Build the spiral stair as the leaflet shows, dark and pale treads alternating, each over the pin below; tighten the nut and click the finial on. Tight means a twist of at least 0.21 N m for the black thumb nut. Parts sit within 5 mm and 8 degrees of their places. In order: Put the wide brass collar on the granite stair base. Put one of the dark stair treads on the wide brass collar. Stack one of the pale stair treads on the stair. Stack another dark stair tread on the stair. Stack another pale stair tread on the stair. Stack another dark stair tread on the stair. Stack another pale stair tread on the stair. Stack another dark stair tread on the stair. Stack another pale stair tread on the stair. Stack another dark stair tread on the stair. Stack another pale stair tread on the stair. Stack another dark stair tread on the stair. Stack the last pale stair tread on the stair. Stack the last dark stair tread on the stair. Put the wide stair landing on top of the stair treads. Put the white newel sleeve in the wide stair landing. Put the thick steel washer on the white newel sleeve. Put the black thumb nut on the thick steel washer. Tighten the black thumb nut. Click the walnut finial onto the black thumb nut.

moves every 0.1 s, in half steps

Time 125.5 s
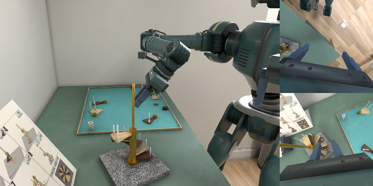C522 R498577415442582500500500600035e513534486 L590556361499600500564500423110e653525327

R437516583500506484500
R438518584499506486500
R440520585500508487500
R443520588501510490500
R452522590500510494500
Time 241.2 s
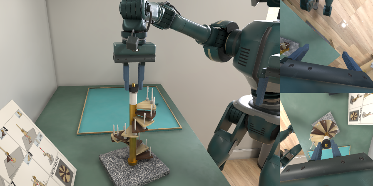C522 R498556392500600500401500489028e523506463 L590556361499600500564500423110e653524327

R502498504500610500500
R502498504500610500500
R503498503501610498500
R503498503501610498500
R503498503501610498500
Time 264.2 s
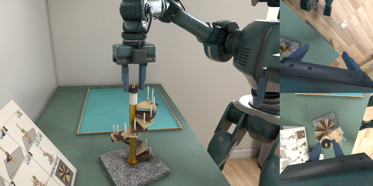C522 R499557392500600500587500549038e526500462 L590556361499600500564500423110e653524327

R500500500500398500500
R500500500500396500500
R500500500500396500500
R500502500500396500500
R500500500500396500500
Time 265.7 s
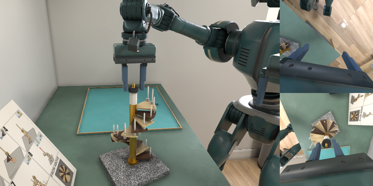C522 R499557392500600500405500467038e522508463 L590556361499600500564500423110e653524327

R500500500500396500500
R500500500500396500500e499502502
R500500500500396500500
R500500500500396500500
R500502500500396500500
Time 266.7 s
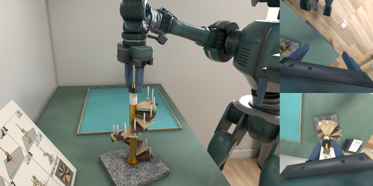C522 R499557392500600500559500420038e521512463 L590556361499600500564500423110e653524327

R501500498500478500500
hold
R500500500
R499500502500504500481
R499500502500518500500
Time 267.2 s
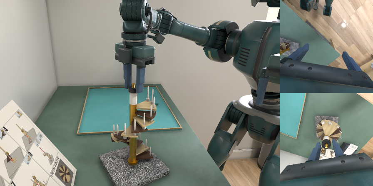C522 R499557392500600500572500431036e521513463 L590556361499600500564500423110e653524327

R500500500500536500500e503490503
R500500500500566500500
R500500500500592500500
R499500502500604500500
R499500502500606500500
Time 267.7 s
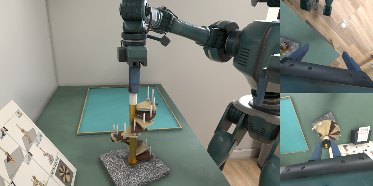C522 R499557392500600500514500401029e521511463 L590556361499600500564500423110e653524327

R499500502500606500500
R499500502500606500500
R499500502500606500500
R499500502500608500500
R497500503500608500500e505486504
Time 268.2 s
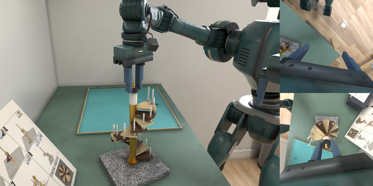C522 R499557392500600500424500435029e522510463 L590556361499600500564500423110e653524327

R499498504500606500500
R499498504500606500500
R500498503500606500500
R500498503500608500500
R502498504501608498500
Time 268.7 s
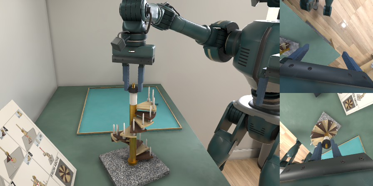C522 R498557392500600499404500529029e523507463 L590556361499600500564500423110e653524327

R502498504501606498500
R502498504501606498500
R502498504501606498500
R503498503501606498500e508484499
R503498503500608500500
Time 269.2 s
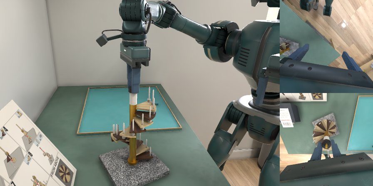C522 R498557392500600500473500596029e524504463 L590556361499600500564500423110e653524327

R502498501500608500500
R502498501501606498500
R502498501500600500500
R502498501500562500500
R502498501500522500500
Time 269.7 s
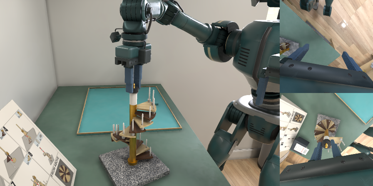C522 R498557392499600500555500584028e525502463 L590556361499600500564500423110e653524327

R502498501
hold
hold
R502498501498496499500
R502498501500490500500
R502498501500486500500
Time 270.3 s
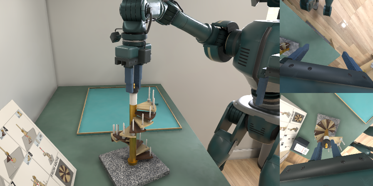C522 R498557392500600500553500585028e525502463 L590556361499600500564500423110e653524327

R502498501500484500500
R502498501500484500500
R502498501500484500500
R502498501500482500500
R502498501500482500500
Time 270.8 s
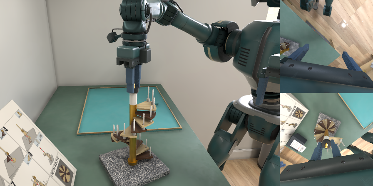C522 R498557392500600500541500591028e525502463 L590556361499600500564500423110e653524327

R502498501500484500500
R502498501500484500500
R502498501500484500500
R502498501500484500500
R502498501500484500500
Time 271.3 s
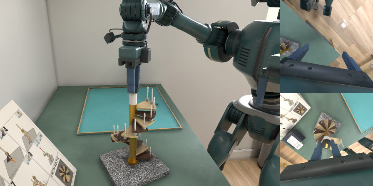C522 R498557392500600500528500596028e524503463 L590556361499600500564500423110e653524327

R502498501500484500500
hold
R502498501500494500500
hold
hold
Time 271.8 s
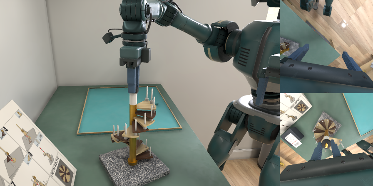C522 R498557392500600500522500597028e524503463 L590556361499600500564500423110e653524327

R502498501500534500500
R502498501500566500500
R502498501500556500500
R502498501500528500500
R502498501500510500500
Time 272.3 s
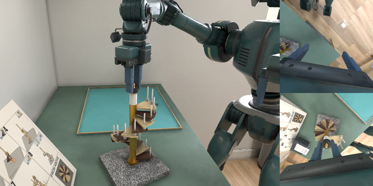C522 R498557392500600500555500584028e525502463 L590556361499600500564500423110e653524327

R502498501500504500500
hold
hold
R502498501500510500500
R502498501500518500500
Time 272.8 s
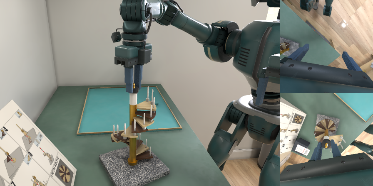C522 R499557392500600500557500582028e525502463 L590556361499600500564500423110e653524327

R500498500500516500500
R499498502
hold
hold
R500498503500504500514
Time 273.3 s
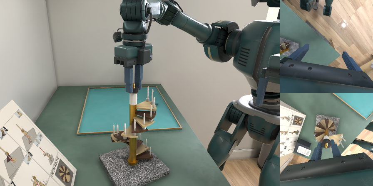C522 R499557392500600500562500578029e525502463 L590556361499600500564500423110e653524327

R499498502500504500513
hold
hold
hold
hold
R507470495500488500500
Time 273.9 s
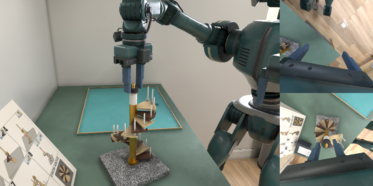C522 R498557392500600500563500577041e525502463 L590556361499600500564500423110e653524327

R515438492500476500500e518474489
R515424497500470500500e521468491
R511430509500466500488
R502446525500462500500
R495468543500462500500
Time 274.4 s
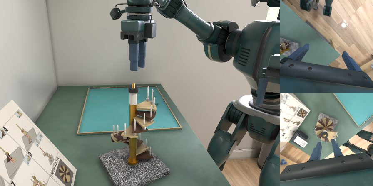C522 R501540394500600500538500592029e528495463 L590556361499600500564500423110e653524327

R486490562501462498500
R479508577501462498500
R474520586500464500500
R471526592500464500500
R472528594500462500500
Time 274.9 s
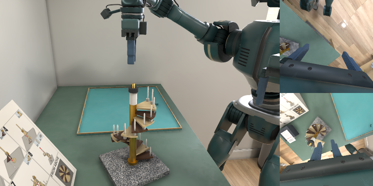C522 R495542415500600500503500600029e522497485 L590556361499600500564501423110e653524327

R472528594502462501500
R473528593502462501500e495520583
R473530593501462498500e499522578
R473530593501464498500
R473528593500464500500
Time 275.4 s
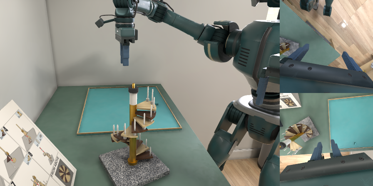C522 R488549438500600500471500596029e520503508 L590556361499600500564501423110e653524327

R476528593500462500500
R479530595502462501500
R480530594503462500500
R482532595501462498500
R484532595500462500500
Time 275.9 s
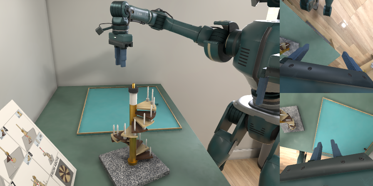C522 R482558467500600500436500577029e524514528 L590556361499600500564501423110e653524327

R486532596500462500500
R489532596500462500500
R492534596502464501500
R494534595502464501500
R496534597501462498500
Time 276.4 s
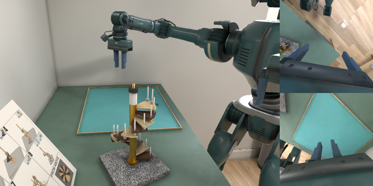C522 R479567493500600500413500550029e533527544 L590556361499600500564501423110e653524327

R497534598501462498500
R500536598502462501500
R503536598502462501500
R506536597500462500500e539542528
R506538597500462500500e542548525
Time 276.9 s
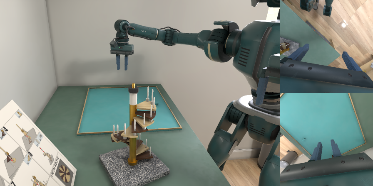C522 R479577520500600500401500516029e544538554 L590556361499600500564501423110e653524327

R509540597500462500500
R510538598503462500500
R512538600503462500500
R512538597500462500500
R510538598500462500500e528518511
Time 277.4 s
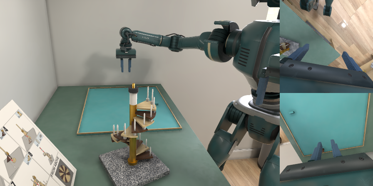C522 R482588547500600500402500480029e555546559 L590556361499600500564501423110e653524327

R510538598502462501500e525516508
R512538597502462501500e518508507
R513538598500462500500e512502505
R510536596500462500500e502498501
R508532583502468501500e497496500
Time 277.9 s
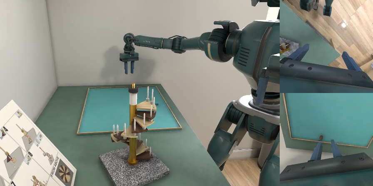C522 R485598574500600499415500447029e558548561 L590556361499600500564500423110e653524327

R506524563502474501500e494498498
R503512534e494498498
R499504510503496500500
hold
hold
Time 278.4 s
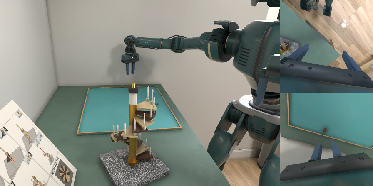C522 R486601583500600500422500437029e557548560 L590556361499600500564500423110e653524327

R504526493
R509554489
R513570488
R513572488e514526499
R510564488e508528497
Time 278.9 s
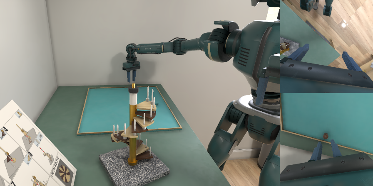C522 R489615581500600501422501437029e560552561 L590556361499600500564500423110e653524327

R506550490
R505534494
R504524495
R503514497
hold
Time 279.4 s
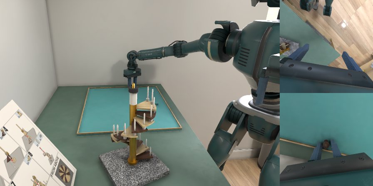C522 R490625579500600500422500437029e561555560 L590556361499600500564500423110e653524327

hold
R500498500500500500471
hold
R500500500
hold
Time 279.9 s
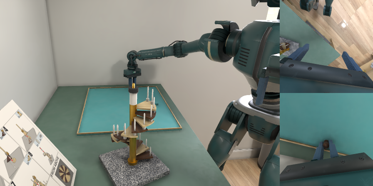C522 R490624579500600500422500437018e561555560 L590556361499600500564500423110e653524327

hold
hold
R500470500
R500438497e512488508
R497422479500498500500e512488508
R494420458498496499500e506488505
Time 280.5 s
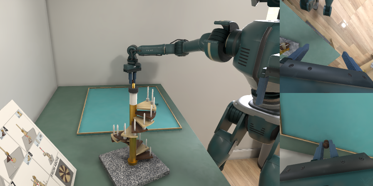C522 R490613577499600500422500437018e563553562 L590556361499600500564500423110e653524327

R488434431498496499500
R483452412500494500500
R483460403500494500500
R484460402498494499500e477490493
R484462402498494499500e469490490
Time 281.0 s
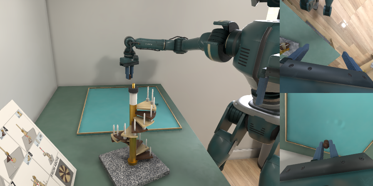C522 R486599554500600500426500433018e560550561 L590556361499600500564500423110e653524327

R483462403500494500500e468484488
R483462403500492500500e462476486
R483462403498492499500e459472483
R483462403498494499500e454468479
R484460402499494502500
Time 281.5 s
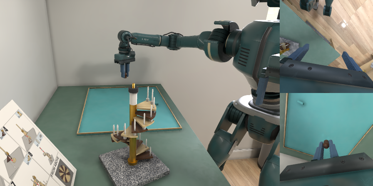C522 R481588527500600501430501429018e549543557 L590556361499600500564500423110e653524327

R486460403499494502500
R488460403498494499500
R494460403498496499500
R500462402500496500500
R503460402500496500500
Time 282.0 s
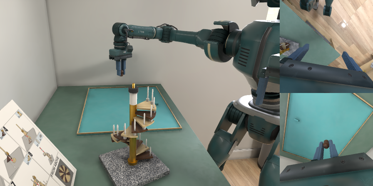C522 R479578500500600501433500425018e536531547 L590556361499600500564500423110e653524327

R507460403499496502500
R511460404499496502500e467454456
R514460404e466448447
R518458402498498499500
R523460406498498499500
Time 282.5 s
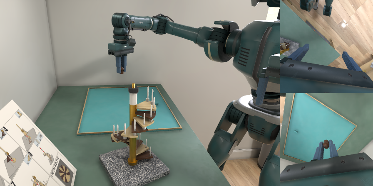C522 R482567473500600500436500423018e526518534 L590556361499600500564500423110e653524327

R524460407
R526460406500498500500
R524460405500498500500
R524460405e486458427
R526460406497498500500e490458426
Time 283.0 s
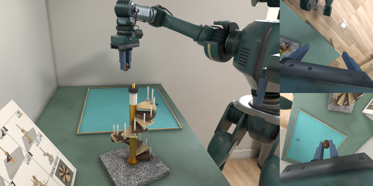C522 R489556447500600501437501423018e521507515 L590556361499600500564500423110e653524327

R526460406
R522464403500498500500
R521472402500496500500
R518478399
R515484397499498502500
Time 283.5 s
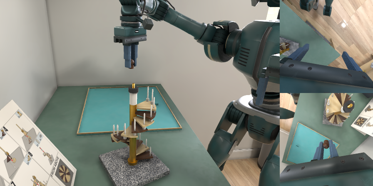C522 R495547420500600500439500421018e520500491 L590556361499600500564500423110e653524327

R512492397500496500500
R509498397e522498395
R506504413499498502500
R504504434499498502500
R500502466
